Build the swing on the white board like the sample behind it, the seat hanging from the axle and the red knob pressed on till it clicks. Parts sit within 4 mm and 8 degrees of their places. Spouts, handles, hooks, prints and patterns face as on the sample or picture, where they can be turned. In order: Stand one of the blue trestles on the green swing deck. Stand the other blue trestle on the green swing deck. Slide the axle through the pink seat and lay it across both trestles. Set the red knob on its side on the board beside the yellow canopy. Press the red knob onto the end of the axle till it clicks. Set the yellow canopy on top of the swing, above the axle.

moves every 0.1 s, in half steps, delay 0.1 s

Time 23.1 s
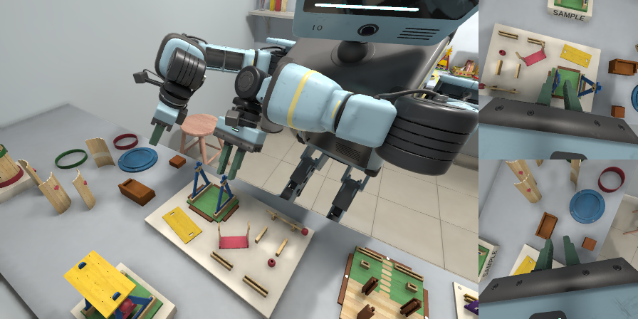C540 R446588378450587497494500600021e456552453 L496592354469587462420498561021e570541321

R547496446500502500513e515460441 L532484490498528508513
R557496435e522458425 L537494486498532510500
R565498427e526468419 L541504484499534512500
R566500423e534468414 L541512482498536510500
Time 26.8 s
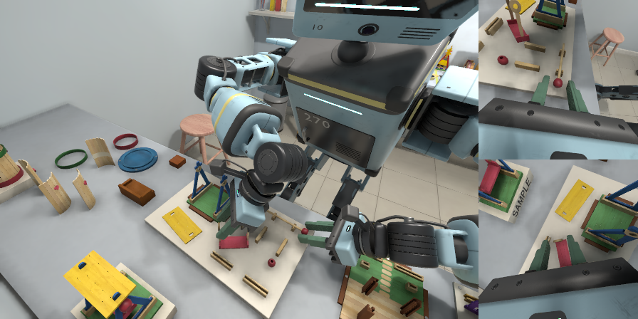C540 R493609326450587497495500600034e487552396 L543622333433557548558499582034e654573295

hold
hold
R500500500500500500474 L500500500500500500479
hold
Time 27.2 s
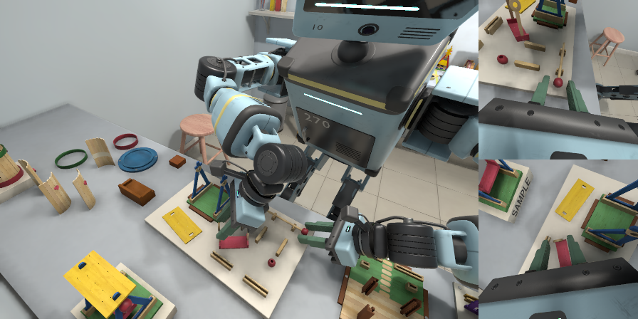C540 R493609326450587497495500600031e487552396 L543622333433557548558499582024e654574295

hold
hold
hold
L500498500500500500496
hold
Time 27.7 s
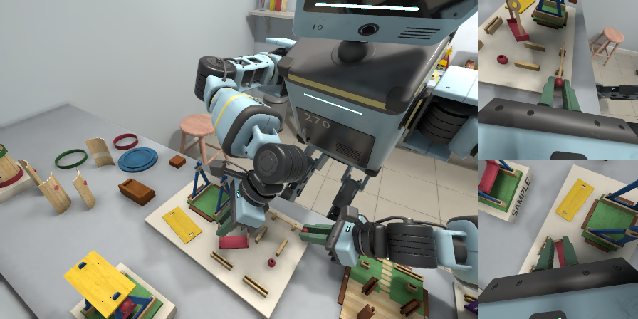C540 R493609326450587497495500600018e487552396 L543622333433557548558499581016e654574295

L500500500
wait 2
R500494500
R500488500500498500500
R500482500500494500500
